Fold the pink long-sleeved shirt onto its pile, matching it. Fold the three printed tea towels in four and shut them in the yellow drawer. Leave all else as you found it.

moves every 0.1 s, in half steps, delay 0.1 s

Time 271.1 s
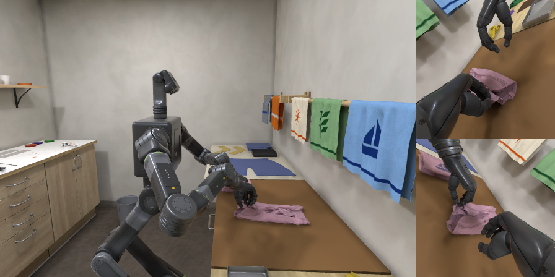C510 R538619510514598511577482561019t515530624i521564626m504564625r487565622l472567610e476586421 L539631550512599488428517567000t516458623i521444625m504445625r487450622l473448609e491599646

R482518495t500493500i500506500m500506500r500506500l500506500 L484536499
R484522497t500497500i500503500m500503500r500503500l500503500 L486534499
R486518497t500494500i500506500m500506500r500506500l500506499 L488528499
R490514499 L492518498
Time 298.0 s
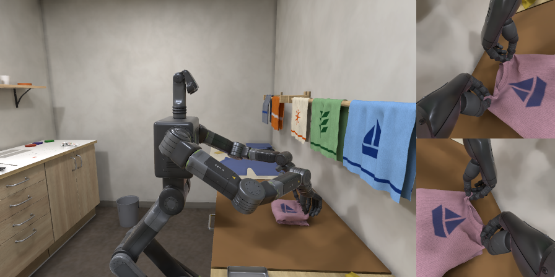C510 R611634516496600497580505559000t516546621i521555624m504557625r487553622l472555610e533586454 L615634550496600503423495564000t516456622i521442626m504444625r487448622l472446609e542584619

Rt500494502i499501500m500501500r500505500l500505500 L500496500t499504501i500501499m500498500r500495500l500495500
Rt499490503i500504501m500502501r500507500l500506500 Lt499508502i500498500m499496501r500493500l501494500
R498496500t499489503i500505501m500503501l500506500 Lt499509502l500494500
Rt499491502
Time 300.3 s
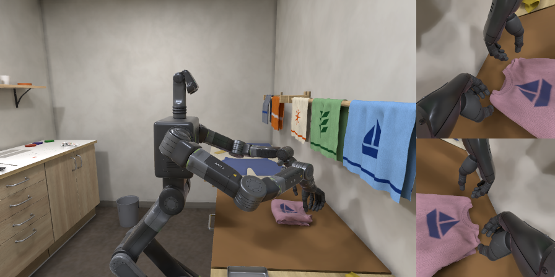C510 R613626514496600497580505559025t514527624i521567625m504567626r487567622l473569610e534583452 L617626552497600503423496564024t515473624i521433625m504433626r487433622l472431609e544581621

R482448473509500487500e479490451 L486450533489504489500
R478456469509500487500 L484460535489504491500
R476466469509500489500 L482468537491504490500
R472472468508500492500 L478472537494504492500
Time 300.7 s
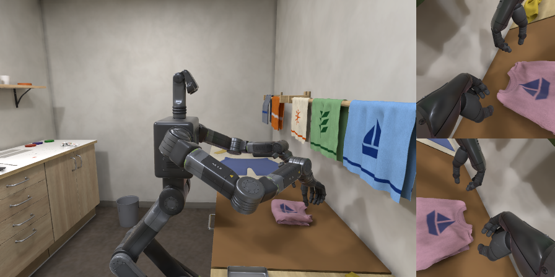C510 R610617509504600503580495559025t514527624i521567625m504567626r487568622l473570610e530581443 L615617558504600497425505566025t515473624i521433625m504433626r487432622l472431609e540579630

R466478468508500492500 L472478538494504492500
R458482468508500492500 L466482540494502494500
R454484469508500492500 L462482540494502494500
R452486469506500492500 L460486538496502496500
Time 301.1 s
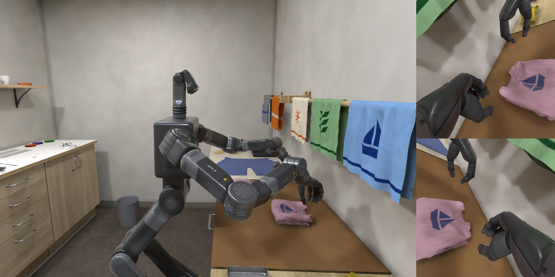C510 R604613502511599508580486559025t514527624i521567625m504567626r487568622l473570610e520582432 L610612566509599492427513567026t515473624i521433625m504433626r487432622l472431609e532579642

R452490471506500492500 L460490538496504496500
R458494474504500494500 L464494532496504496500
R467496482504500496500 L471496526
R481498489 L485498513498500498500
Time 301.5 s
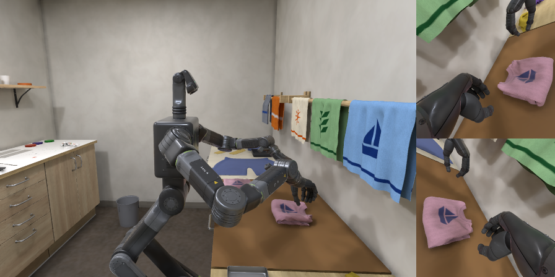C510 R596611497516598511579480558025t514527624i521567625m504567626r487568622l473570610e513582426 L603611572512599489428516568026t515473624i521433625m504433626r487432622l472431609e527579649

hold
L498500500
R498498500 L498498500
hold
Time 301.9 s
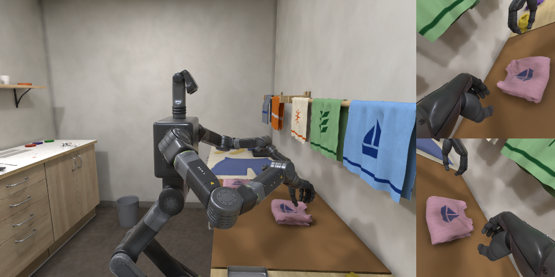C510 R594611496517598512579479558025t514527624i521567625m504567626r487568622l473570610e511582424 L602611573513598488428518568026t515473624i521433625m504433626r487432622l472431609e525579651

B496500500
B484501499
B468503499
B454505498
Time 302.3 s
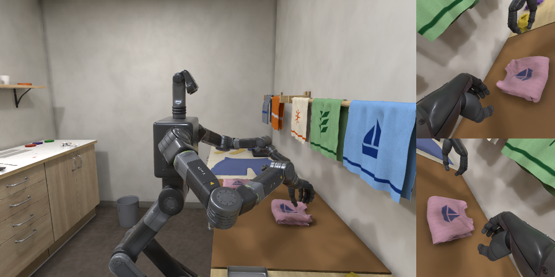C510 R593612496516598512579480558025t514527624i521567625m504567626r487568622l473570610e508582424 L600612573512599488428517568026t515473624i521433625m504433626r487432622l472431609e522579651

B449505499
B451504498
B462503499
B477502499
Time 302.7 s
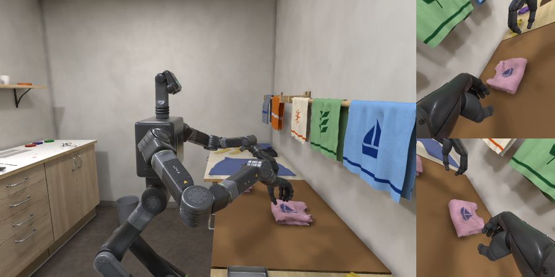C510 R571610499517598512579479558025t514527624i521567625m504567626r487568622l473570610e488582426 L578610576513598488429518568026t515473624i521433625m504433626r487432622l472431609e503579654

hold
hold
hold
hold
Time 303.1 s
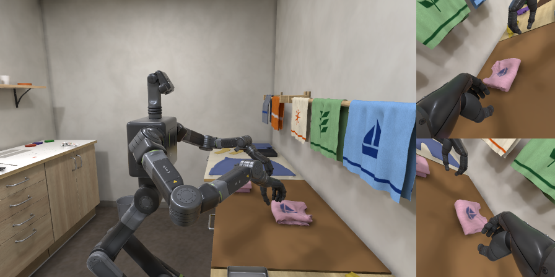C510 R567611499517598512579479557025t514527624i521567625m504567626r487568622l473570610e483582428 L575611576512598488429517568026t515473624i521433625m504433626r487432622l472431609e498579654

hold
hold
hold
hold
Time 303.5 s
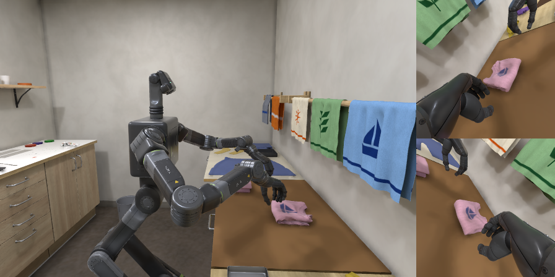C510 R566611499517598512579479557025t514527624i521567625m504567626r487568622l473570610e483582427 L574611576513598488429518568026t515473624i521433625m504433626r487432622l472431609e498579655

hold
hold
hold
R498498506502502498500t501498500i500501500m500501500r500501499l500501500 L498498494498500498500t500501500i500499500m500499500r500499500l500498500
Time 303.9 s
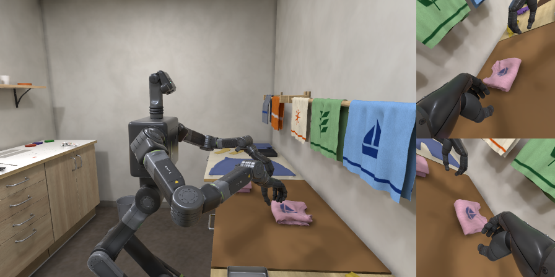C510 R567611499517598512579479557025t514527624i521567625m504567626r487568622l473570610e483582427 L575611576512598488429517568026t515473624i521433625m504433626r487432622l472431609e498579654

R503502512502504496500t501497500i500503500m500502500r500502499l500502500 L501502488496502496500t500503500i500498500m500497500r500498500l500497500
R505506520503506492500m500503500r500503500l500503500 L503506480494504494500i500498500r500498500
R508508526503508490500t500498500 L505508478492504493500i500498500r500498500
R508508530505510488500t500497500i500503500m500503500r500503500l500503500 L504510474489504491500t500503500i500497500m500497500r500497500l500497500
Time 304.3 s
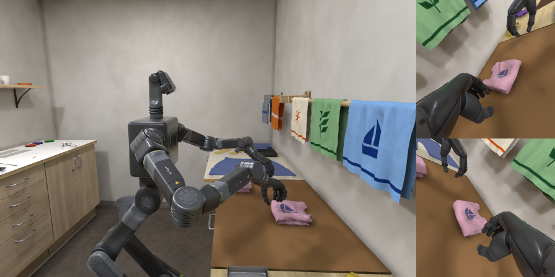C510 R568612502520597513580476555030t515524624i521570625m504570626r487570622l473572610e483585429 L575612574515598485430521569030t515476624i521431625m504430626r487430622l472428609e498581653

R508510532507512488500i500502500 L506512470487506489500
R510514533507514486500t500496500i500504500m500504500r500504500l500504500 L506516468487508489500t500504500i500496500m500496499r500496500l500496500
R510518531507514486500t500498500i500502500m500502500r500502500l500502500 L506516468487506487500t501502500i500498500m501498499r500498500l500498500
R510520531507514484500t500495500i500505500m500505500r500505500l500505500 L504520470487506487500t501505500i500495500m501495500r500495500l500495500
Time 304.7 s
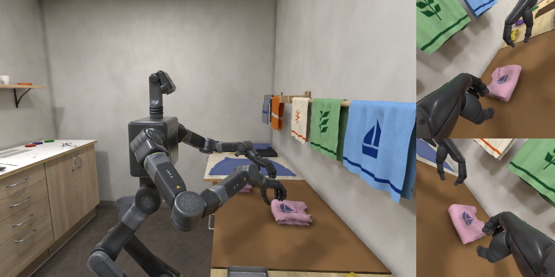C510 R570614507528595515582468548036t515521624i521572626m504572626r487573621l473575610e483590433 L577614569520595478434530569036t514478624i521428625m503428626r487427622l472425609e498584652

R510520527507514484500t500498500i500502500m500502500r500502500l500502500 L506520472487506487500t500503500i500498500m500498500r500498500l500498500
R510522525507514486500t500495500i500505500m500505500r501505500l500505500 L506522476487506489500t500505500i500495500m500495500r500495500l500495500
R510522523507514486500t500498500i500502500m500501500r501502500l500501500 L504522476487508489500t500502500i500498500m500498500r500498500l500498500
R507524522507512486500t500494500i500505500m500505500r500505500l500505500 L503526478485508489500t500505500i500495500m500495500r500495500l500495500
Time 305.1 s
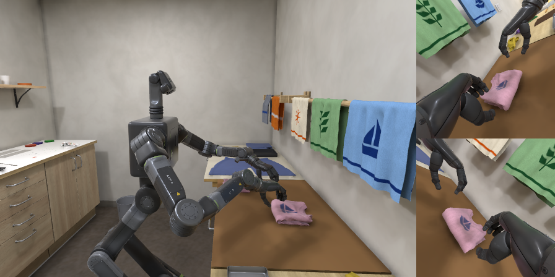C510 R573618512539591516582458539044t515518624i521576626m503577626r487577621l472579610e480599439 L579618563526591469440541569044t515483624i521424626m504424625r487423622l472421610e497588649

R507524518507514484500t500498500i500501500m501501500r500502500l500502499 L505524480485508487500t500502500i500498500m500498500r500498500l500498500
R507526514507514484500t500494500i500505500m501506500r500506500l500506499 L503524484487506487500t500506500i500495500m500495500r500495500l501495500
R507528512507514486500t500498500i500502500m500502500r500502500l500501500 L505524484487506489500t500502500i500498500m500498500r501498500l501499500
R508528507505510488500t500495500i500505500m500505500r500504500l500504500 L503526488489504491500t500505500i500496500m500496500r501496500l500496500
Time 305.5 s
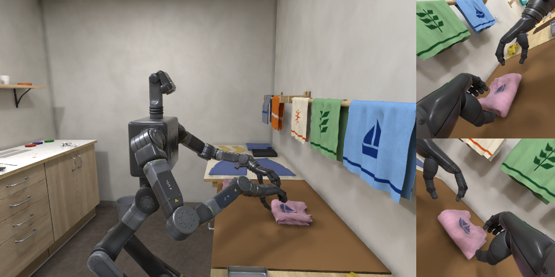C510 R575623516549586517581448529052t515513624i521580626m504580626r488581622l472583609e476608447 L580623558531586459447551568052t515487624i521419626m504419625r487419622l472416610e496592647

R508528505503508490500t500497500 L505530490492504493500t500503500
R506530504 L503532492
R506532504 L503534492
R506534502 L504534494
